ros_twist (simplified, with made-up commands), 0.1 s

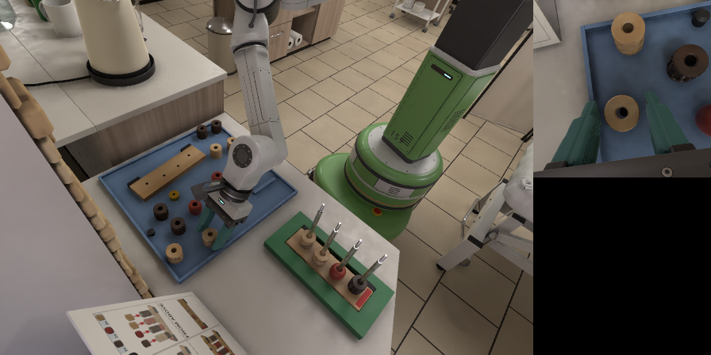R 904 182 754, 48 14 -87, 28 -96 0, 48. Base. Camera 1004 497 1366, -38 -52 -77, -88 47 11

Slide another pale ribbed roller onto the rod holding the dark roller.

twist: {linear: {x: 0.000, y: 0.000, z: 0.000}, angular: {x: 0.00, y: 0.00, z: 0.00}}
gripper: {position: 0.023}
cmd_vel: {linear: {x: 0.000, y: 0.000}, angular: {z: 0.00}}
